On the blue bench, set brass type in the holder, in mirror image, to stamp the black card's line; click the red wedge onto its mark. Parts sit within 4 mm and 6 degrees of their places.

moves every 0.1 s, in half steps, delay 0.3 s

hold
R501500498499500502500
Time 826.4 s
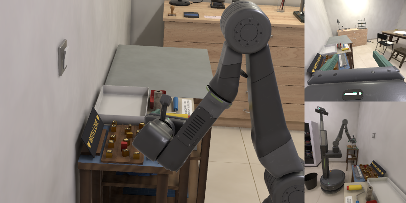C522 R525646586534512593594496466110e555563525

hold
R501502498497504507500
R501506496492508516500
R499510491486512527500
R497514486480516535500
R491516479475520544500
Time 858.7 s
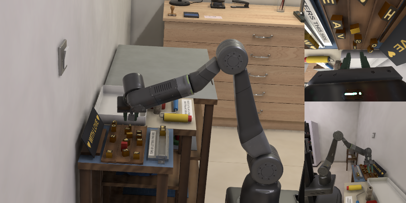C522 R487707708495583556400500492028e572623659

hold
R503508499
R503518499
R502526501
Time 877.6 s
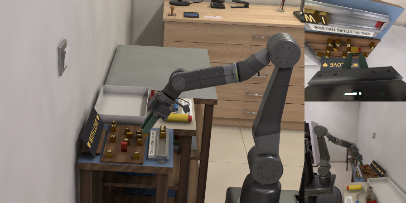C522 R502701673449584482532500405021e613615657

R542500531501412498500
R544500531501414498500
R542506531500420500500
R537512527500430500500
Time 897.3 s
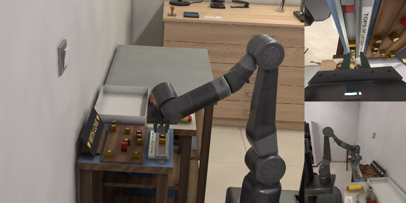C522 R514705684495583555400500492029e599616654

R392500572503414503500
R397500568503418503500
R409502560504428506500
R419504555502436505500
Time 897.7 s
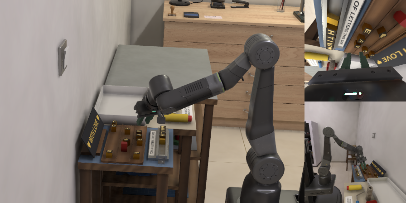C522 R494705698466583545420500440026e594616657

R428506550502442505500
R434510544502448505500
R452510531503460503500
R475506516502476501500
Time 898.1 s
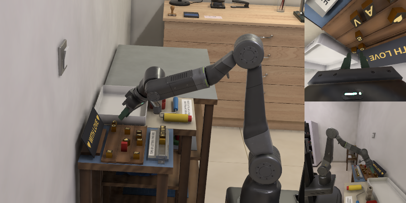C522 R476706711446581525458499409026e584619663

R492502505500490500500
hold
hold
hold
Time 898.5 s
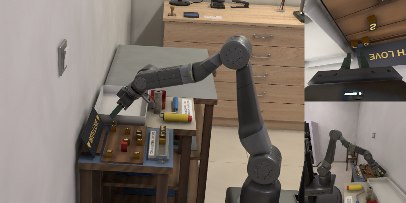C522 R469707715441580514476500403026e577621668

hold
R501508498
R503518499
R503526499
R503528499
R501524498
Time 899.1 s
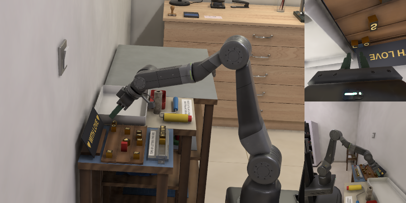C522 R468709715441580514476500403026e576622668

R501514498500500500488
R502506501
hold
hold
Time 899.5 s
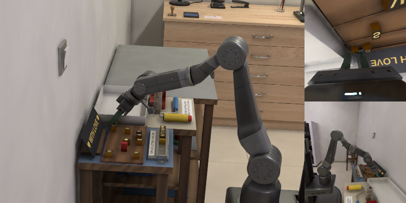C522 R468714715441580514476500403026e574623669

R501496498
R501484498500500500492
R503466499
R505448498502502501500
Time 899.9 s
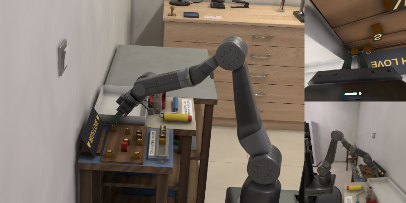C522 R468715715442580514476500403021e574623669

R509442493502506501500
R524452481500518500500
R542470469500530500500
R557484457500544500500
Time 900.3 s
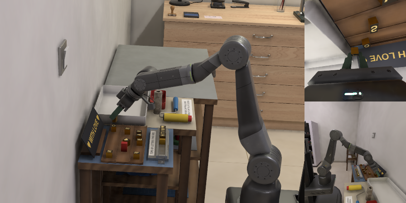C522 R469706715442580516475500403021e579621667

R567494448500552500500
R576500441500560500500
R587500434500568500500
R595498429499574502500
